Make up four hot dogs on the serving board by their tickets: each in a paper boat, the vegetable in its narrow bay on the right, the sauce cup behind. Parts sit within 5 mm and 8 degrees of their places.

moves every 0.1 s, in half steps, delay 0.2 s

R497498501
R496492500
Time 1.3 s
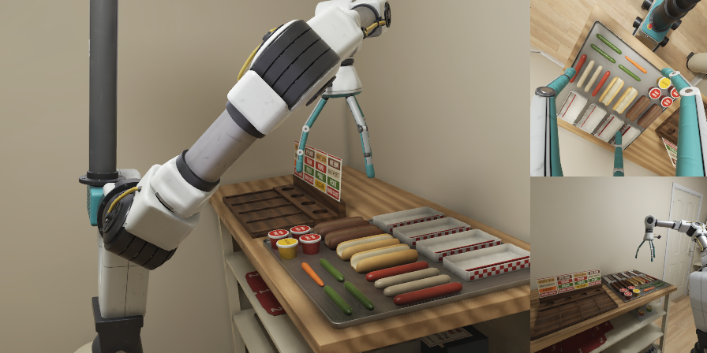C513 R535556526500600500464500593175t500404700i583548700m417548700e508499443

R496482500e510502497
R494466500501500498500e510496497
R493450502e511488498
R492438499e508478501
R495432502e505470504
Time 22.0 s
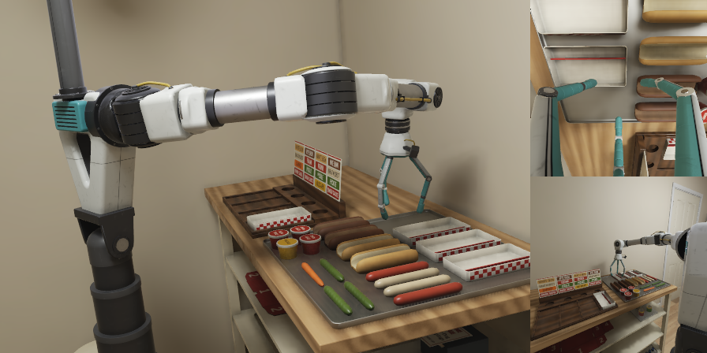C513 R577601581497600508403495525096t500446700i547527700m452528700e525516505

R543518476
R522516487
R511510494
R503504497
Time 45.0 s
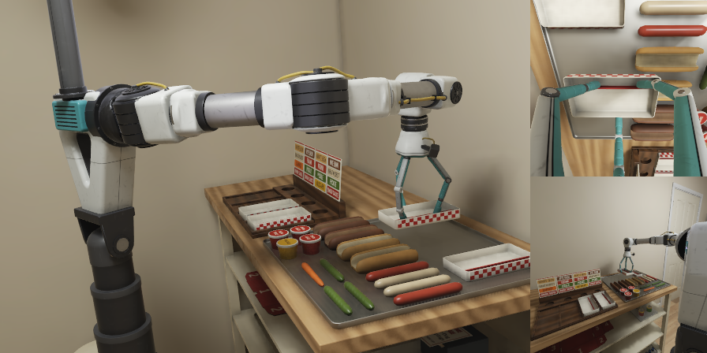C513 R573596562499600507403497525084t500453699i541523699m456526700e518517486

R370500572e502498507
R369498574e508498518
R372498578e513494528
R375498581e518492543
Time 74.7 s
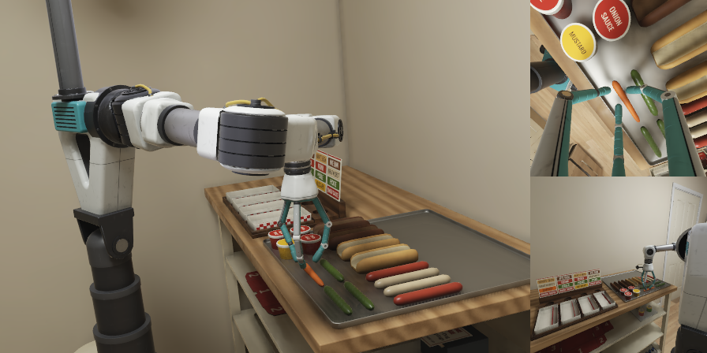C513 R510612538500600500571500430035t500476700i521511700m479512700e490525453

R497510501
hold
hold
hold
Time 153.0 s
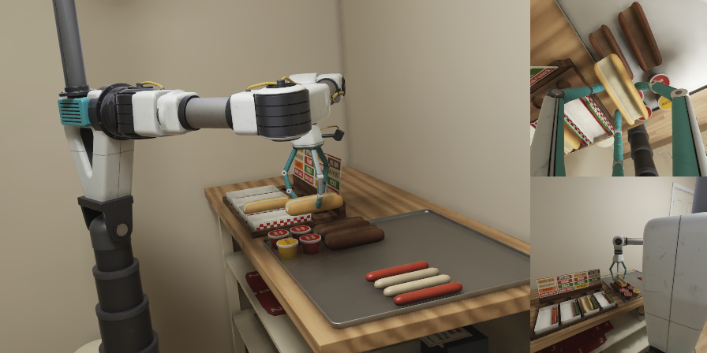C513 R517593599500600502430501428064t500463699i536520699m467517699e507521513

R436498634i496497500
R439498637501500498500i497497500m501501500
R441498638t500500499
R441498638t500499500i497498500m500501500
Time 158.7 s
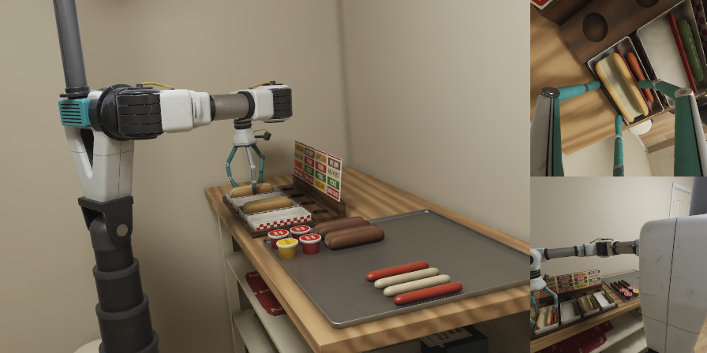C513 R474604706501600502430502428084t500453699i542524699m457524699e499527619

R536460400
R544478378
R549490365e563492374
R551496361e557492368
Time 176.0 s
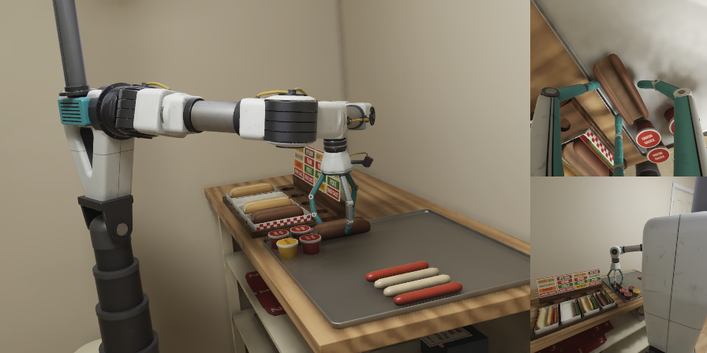C513 R537612596499600503430502428078t500455699i539522700m460523700e506527511

Ri499500500m504498500
Rt500499500m504498500
Rt500503499i494495499m505497499
Rt500507499i489493498m508495498
R497490501
R497478501t500507499i488494498m509497499
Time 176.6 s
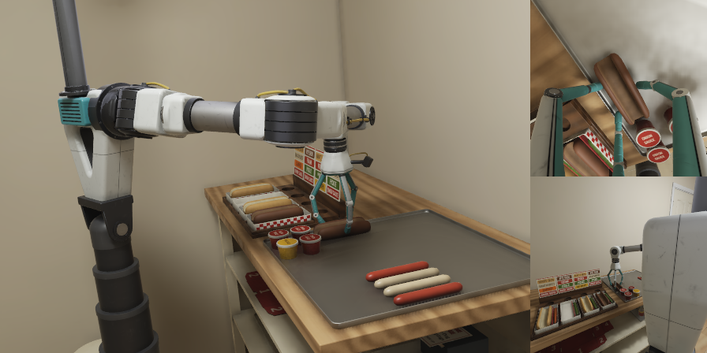C513 R537612596499600503430502428069t500460699i538521700m465519699e506527511

R497460501i489493498m507499499
R497442501m507500500
R498430499t500504500i491493499m505501500
R498424499t500503500i492494499m504501500e498480493
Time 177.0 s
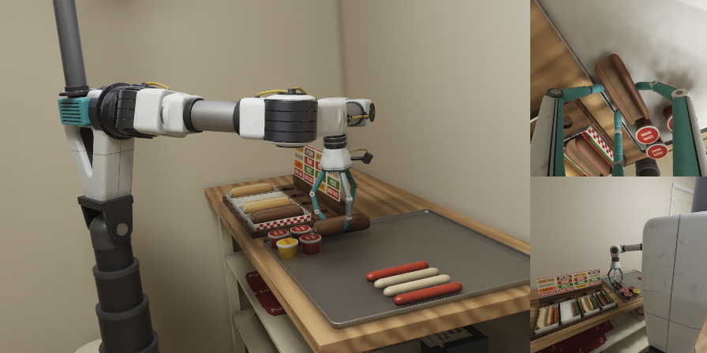C513 R537607596499600503430502428064t500463699i536522699m468517699e506526511

R496438499t500502500i493495499m503501500
R496458500t500501500i494497500m501500500
Ri496497500m500501500
Rt500499500i497498500m499501500
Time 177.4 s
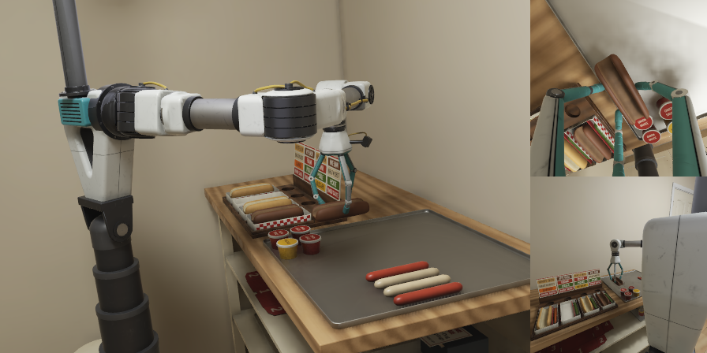C513 R537597596499600503430502428065t500463699i536521699m468518699e506523511

hold
Ri498498499m499502500
R496494500t500503500i495497499m503500500
R485482499t500504500i493496499m505498500
R469468497t500505499i492495499m507497499
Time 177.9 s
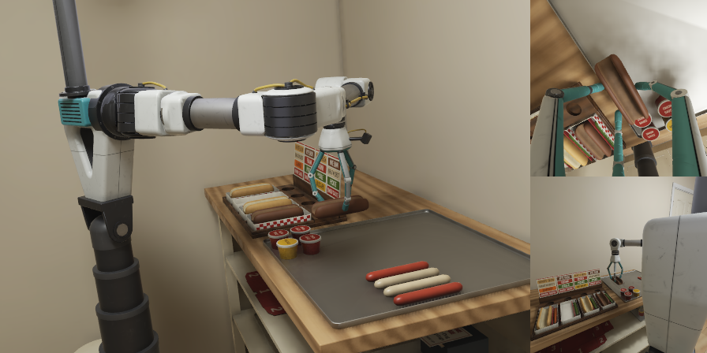C513 R537596596499600503430502428066t500462699i536521699m466519699e506523511

R441468492t500505499i491494499
R414476495t500504500i493495499m504500499
R396490520t500501500i494496499m502501500
R390496552i495497499m501502500
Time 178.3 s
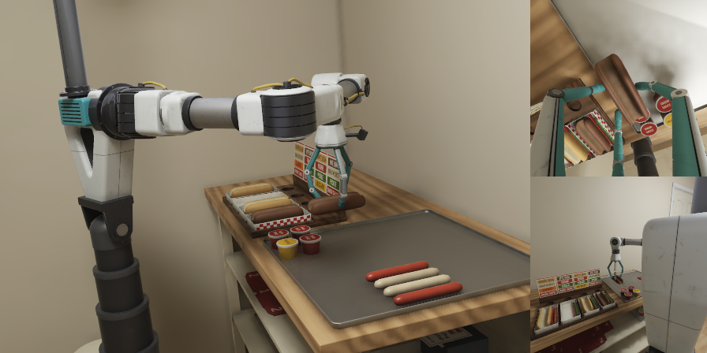C513 R532593595500600503430502428063t500464699i536521699m468517699e505522508

R399500586i496497500
R411502605t500501500m501502500
R422502616t500500501m500502500e550510605
R430500621i496498499
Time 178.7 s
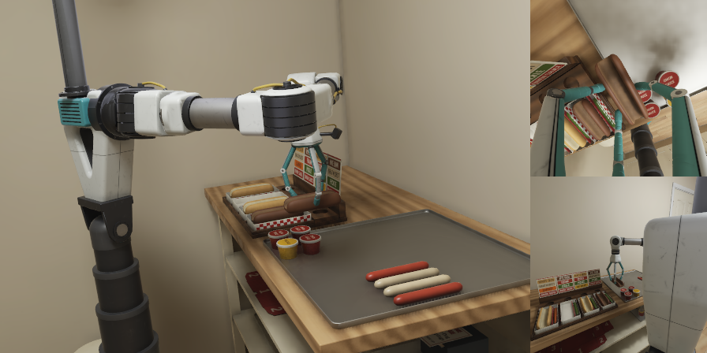C513 R516592604500600503430502428064t500464699i536521700m468518699e509524516

R435498625
R438498628i497498499m500501500
R440500629501500498500t500500499
R442500630i497498500
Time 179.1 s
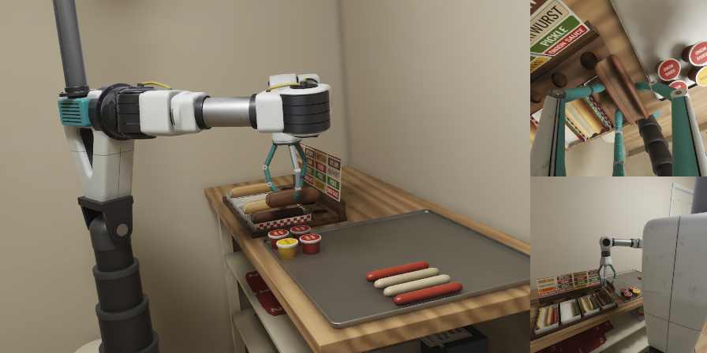C513 R505593623499600503430501428064t500463700i536521700m467519699e517525537

R442498630m500501500
R443498628e502500640
R443498628
R443500628
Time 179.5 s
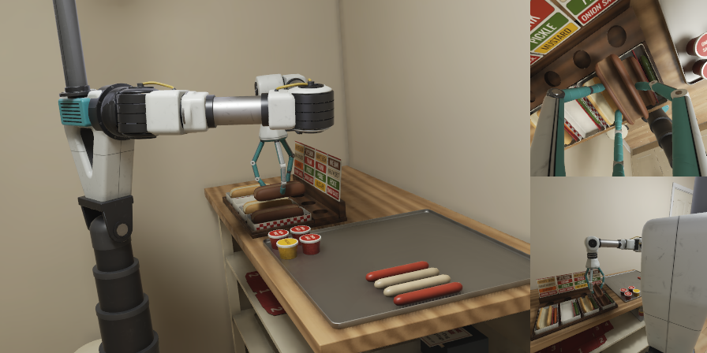C513 R496593645500600502430502428065t500463699i536521700m467518699e520527561

R443500626
R443506622
R450516609501500498500
R456526592
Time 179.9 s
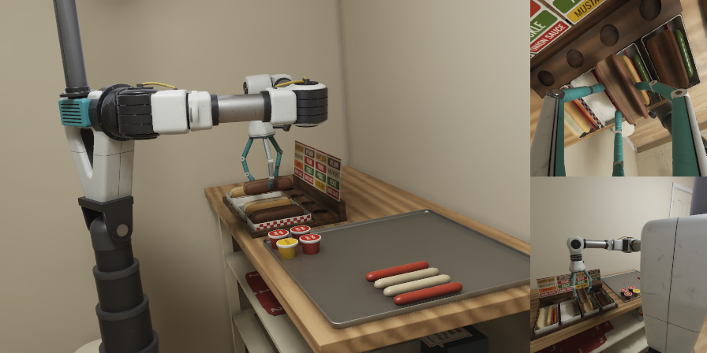C513 R487594665500600502430502428065t500463699i536521700m467518699e517527584

R470532561
R482532536
R491524514
R496516505
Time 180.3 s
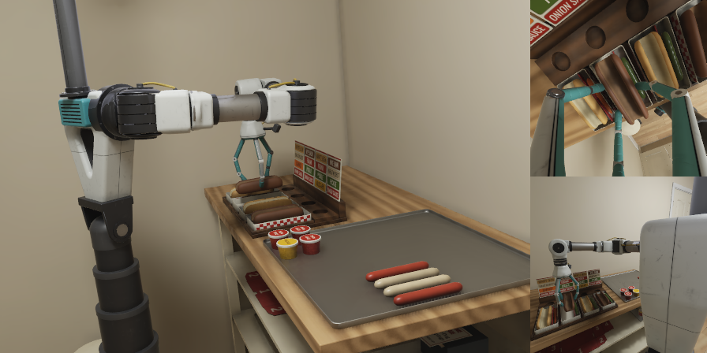C513 R481598680501600502430502428065t500463699i536521700m467518699e513529596

R497508501
R497504501
hold
hold
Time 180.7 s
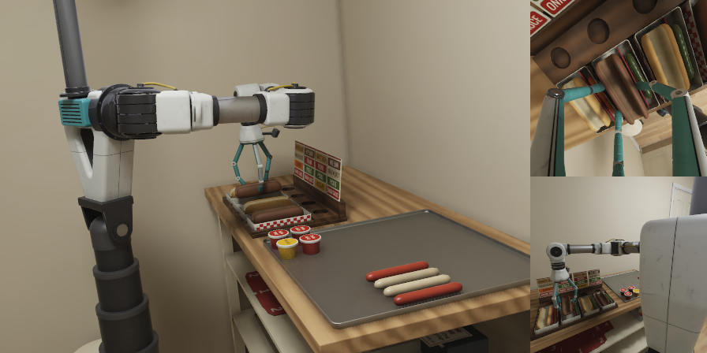C513 R481601681501600502430502428065t500463699i536521700m467518699e512530596

hold
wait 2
R496514500500498500500
R496528500497496501500
R496538499
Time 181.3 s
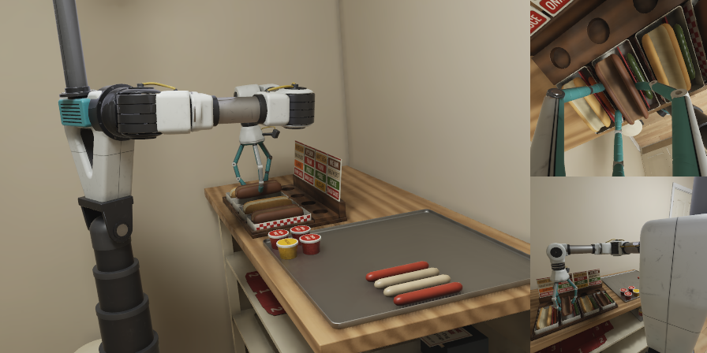C513 R481601681501600503430502428065t500463699i536521700m467518699e512531596

R497534501
R498522499
hold
hold
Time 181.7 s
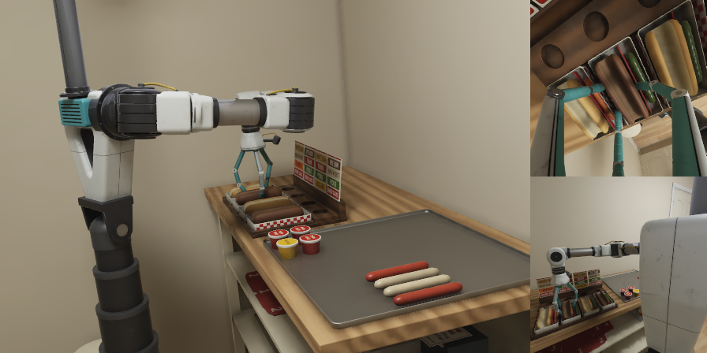C513 R481607681500600501432501427065t500463699i536521700m467518699e512534597

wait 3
R496500500
hold
hold
R498500499i498499500m500501500
Ri499500500m499500500
Rt500499500i501500500m499501500
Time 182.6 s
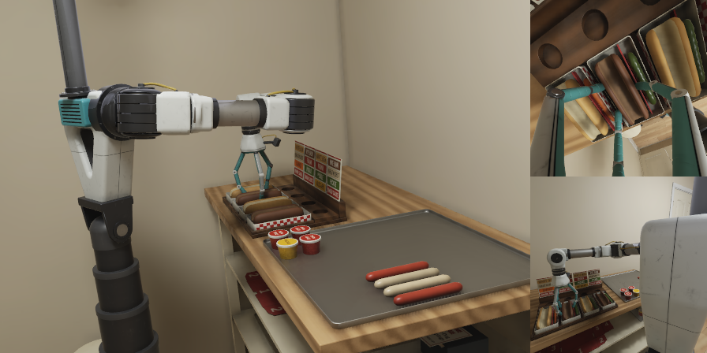C513 R480608681500600502432501427065t500463699i536521700m467518699e512534597

Rt500498500i502501500m498501500
Rt500497500i502501500m497502501
Rt500496500i502501500m496502501
Rt500491500i505503500m491506501
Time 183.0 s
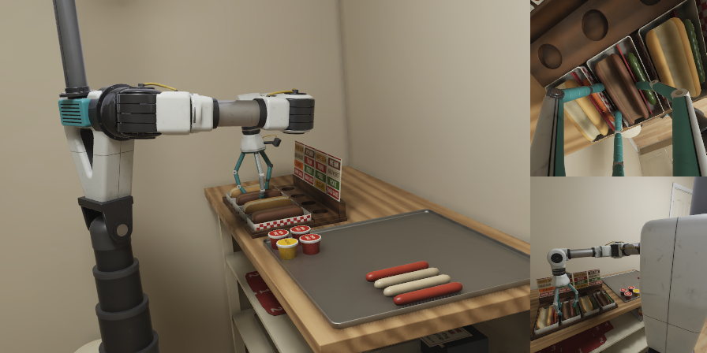C513 R481608681500600502432501427068t500462699i538522700m466518698e512534597

Rm490507501
Ri502501500m490508501
Ri499499500m492506501
R496490500m494505500
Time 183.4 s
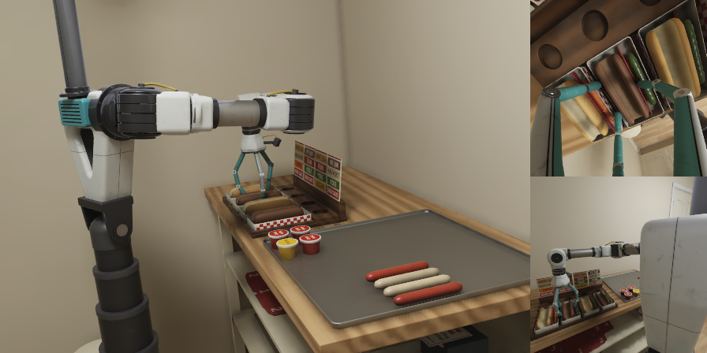C513 R481608681500600502432501427082t500453699i543525700m460522699e512534596

R496474500m495504500
R493454491m499501500
R488438474i500500499m503497500
R482434446500502500500m505497500
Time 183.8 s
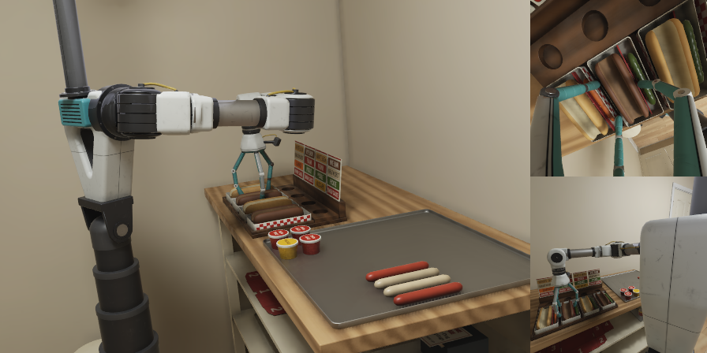C513 R481606681500600502431501427087t500453699i542524700m454528699e512533596

R476442418m504497500
R471454401498502499500
R470466399496502500500
R475478413496502500500
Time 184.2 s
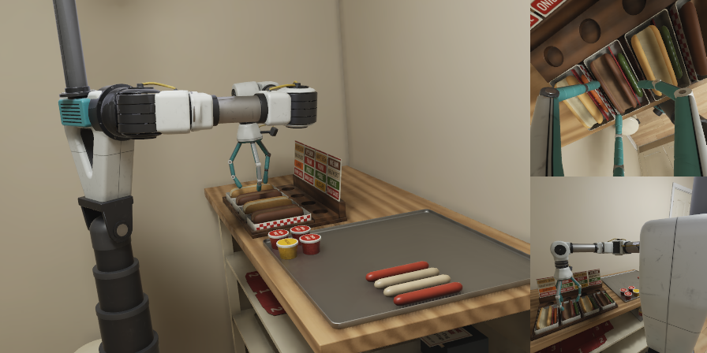C513 R478597672500600502431501428083t500453699i542524699m458524699e515529588

R480488435
R485494456
R489498472
R493498485
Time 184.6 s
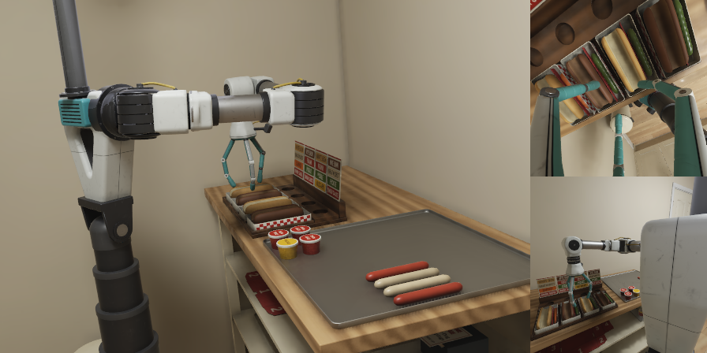C513 R475593658500600501430501428083t500453699i542524699m458524699e517528580

hold
hold
hold
hold
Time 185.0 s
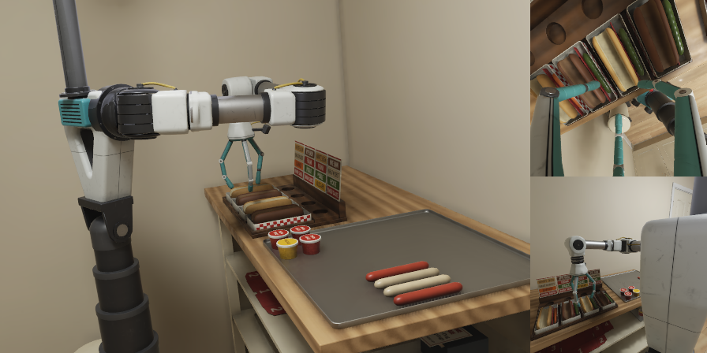C513 R474593656500600500430500428083t500453699i542524699m458524699e518528579

hold
R505488487t500506500i495497500m505497500
R513480473t500511500i490494500m510494500
R529478447t500512500i490494500m510494500
R543484426t500511500i490494500m510494500e511486404
R556492404t500511500i490494500m510494500
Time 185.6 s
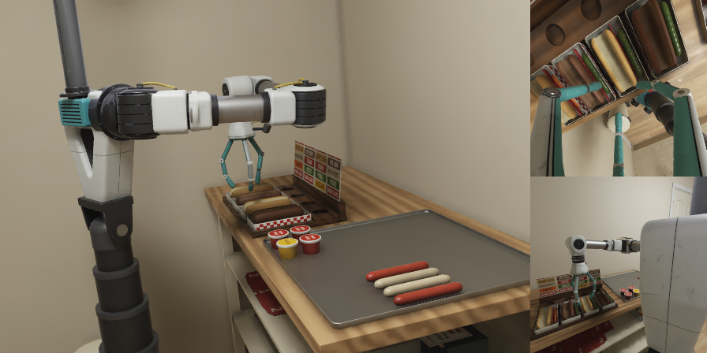C513 R475592653500600500430500428067t500461699i535520699m465520700e519527575

R565498390t500502500i496498500m504498499
R570504379t500507499i491495498m509495498
R572504378t500503500i497498500m503499500
R573504376t500503500i497498500m503498500
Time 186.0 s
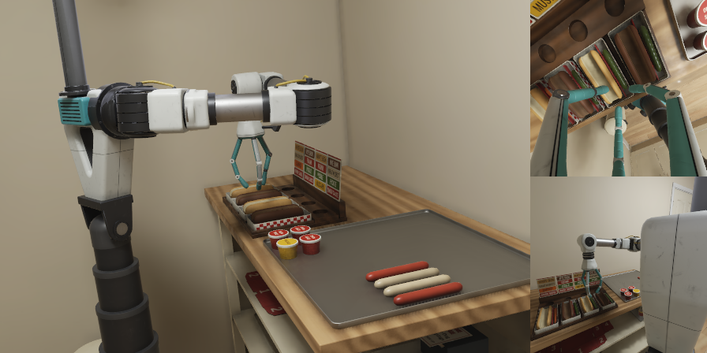C513 R485591638500600500430500428046t500471699i525515699m475514699e519525554

R573504376t500499501i501501501m499501501
R573506376
R572504378
R572504378
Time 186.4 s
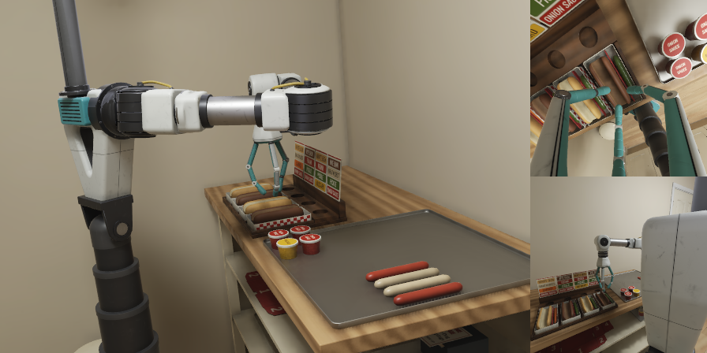C513 R497592618500600501430500428038t500474699i522513699m478513699e514525528

R573504376
R573504376
R573504376
R573504376
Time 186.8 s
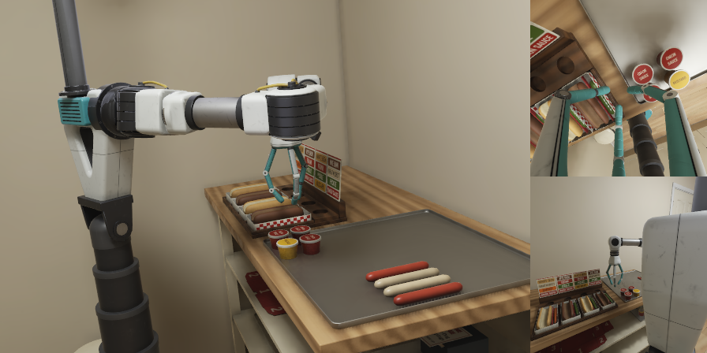C513 R509593598500600500430500428039t500474699i522513699m478513699e504522507

R573504376e425482411
R573506376e427486421
R573506376e431490433
R575504377e438492444
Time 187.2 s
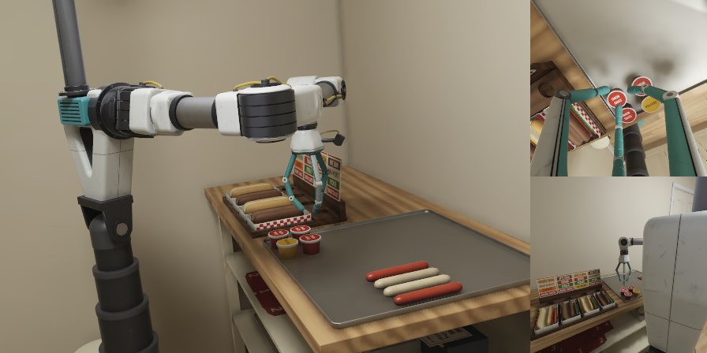C513 R522594578499600500430500428039t500474699i522513699m478513699e491519492

R573504376
R573504376
R573504376
R573504376
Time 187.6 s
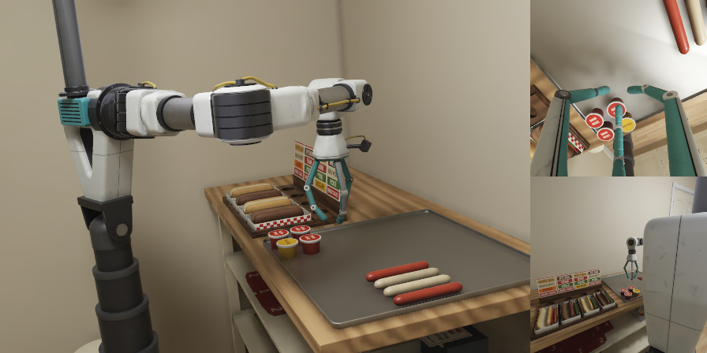C513 R534595557499600500430500428039t500474699i522513699m478513699e482518484

R573504376
R573504376e482504487
R573504376
R575504377
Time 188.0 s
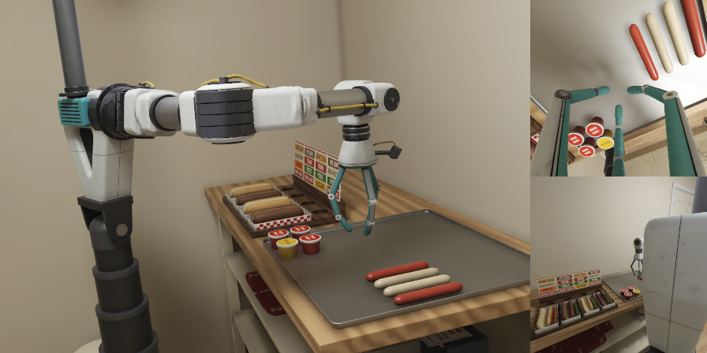C513 R546596537499600501430500428039t500474699i522513699m478513699e477516480

R572506378
R572506378
R571508381
R565514392
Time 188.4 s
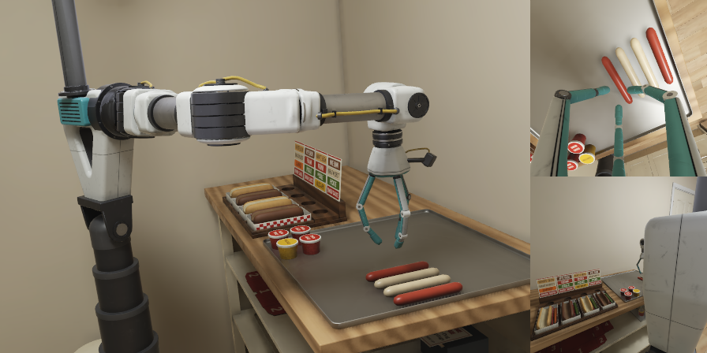C513 R559598517499600501430500428039t500474699i522513699m478513699e478517480

R555520407
R538526435
R523526457
R510522478
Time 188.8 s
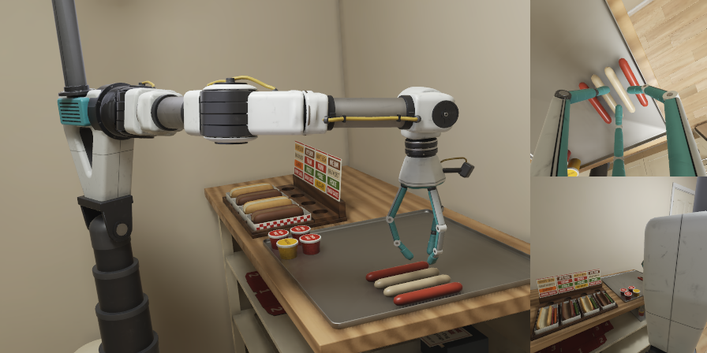C513 R569601500499600501430500428039t500474699i522513699m478513699e482517483

R504514491
R500506496
R498502499
hold
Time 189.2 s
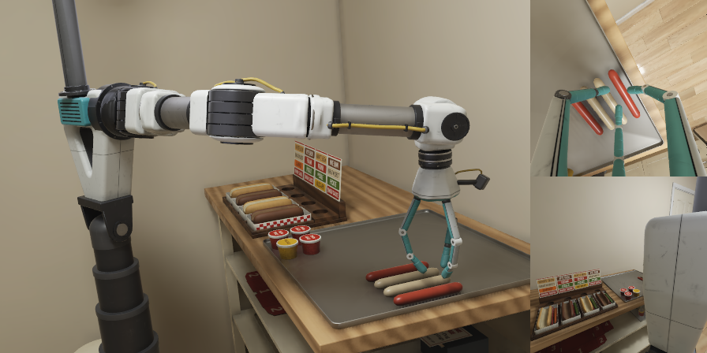C513 R572605496500600500430500428039t500474699i522513699m478513699e483518484

hold
hold
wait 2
R496494500
R495494502
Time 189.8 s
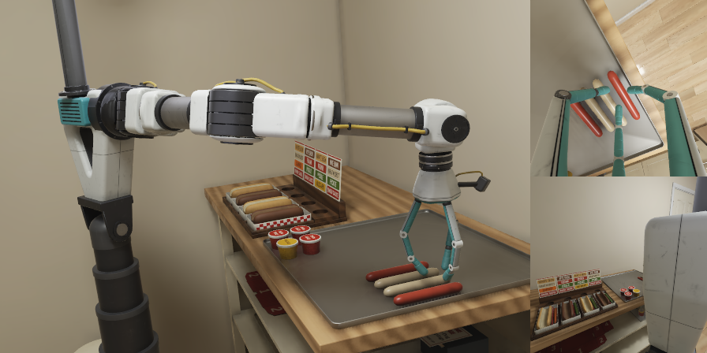C513 R572605495500600500430500428039t500474699i522513699m478513699e483518484

hold
hold
hold
R496510500
R493526502e509514505
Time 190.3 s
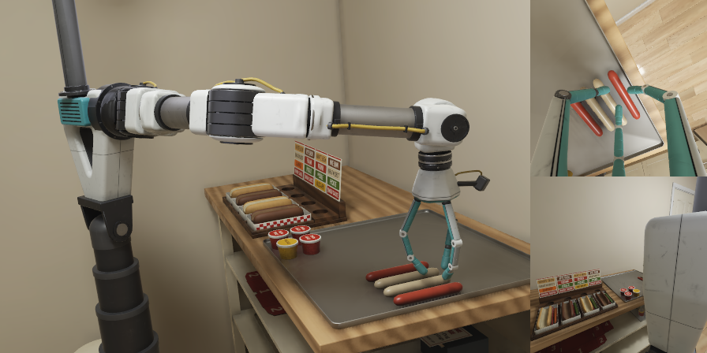C513 R572605496500600500430500428039t500474699i522513699m478513699e483518484

R493538502
R495542502
R495536502
R495530502
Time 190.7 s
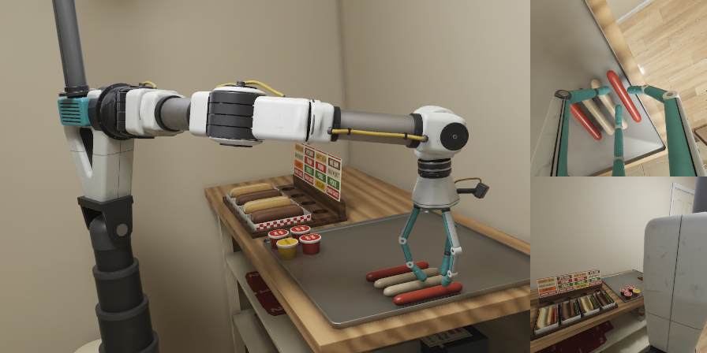C513 R572610496500600500430500428039t500474699i522513699m478513699e483519484

hold
R496508500
hold
hold
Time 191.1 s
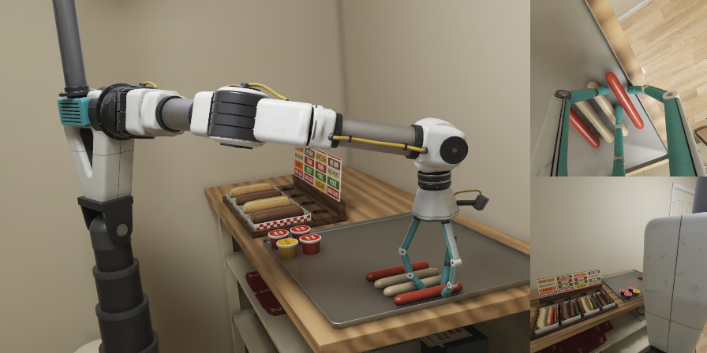C513 R571614496500600500430500428039t500474699i522513699m478513699e484520485

hold
Rt500506500i496497500m504497500
Rt500511500i492495500m508495500
Rt500504499i495497499m505497499
Rt500507498i490494497m510494497
R497490501t500506497i489493496m509496497
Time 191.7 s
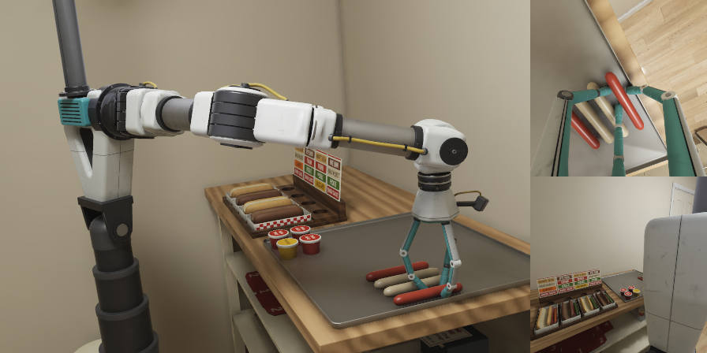C513 R571614496500600500430500428027t500481700i518511700m483510699e484520485

R497476501t500507498i489493497
R497456501i488493496
R495436502m507500498
R495424502
